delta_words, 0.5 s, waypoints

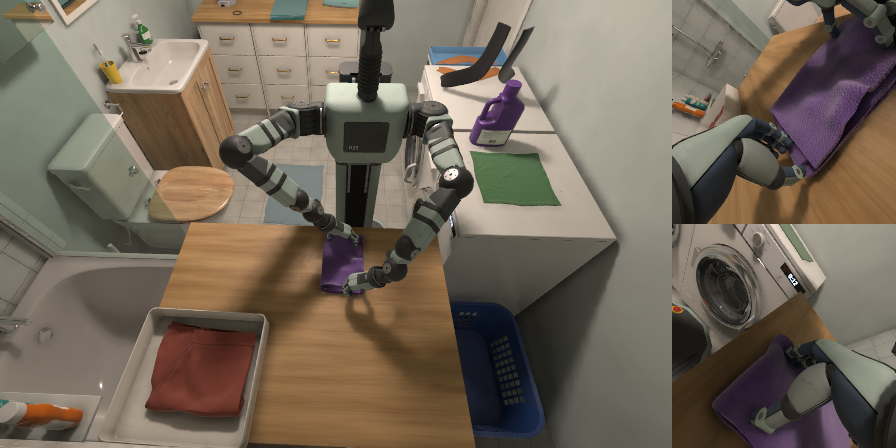R 21 976 630, -1 100 0, 100 1 -4, 81, tips 13 -6 103, 18 91 103, 3 90 106, -10 90 102. L 69 968 433, 0 100 0, 100 0 -8, 28, tips 13 -19 104, 17 -59 105, 3 -60 106, -11 -60 102. Base. Camera 1821, 0 81 58, 100 0 0

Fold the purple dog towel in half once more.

R left 1 down 1 tipaway 0t501500500i501504498m500497500r500500500 L down 11 near 1 open 1t500500500i500500500m500501500r500499500 B500500500
